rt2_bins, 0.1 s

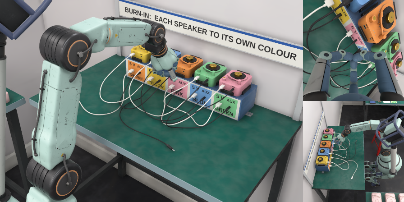R 558 -18 137, 51 -1 -86, 39 -89 25, 1, tips 0 -9 132, 6 3 130, -8 5 132. Base. Camera -481 -704 828, 67 50 -54, 60 -80 1

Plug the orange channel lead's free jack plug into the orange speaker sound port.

0 134 128 125 128 128 128 255 128 128 128 129 128 129 127 128 129 128 128 128
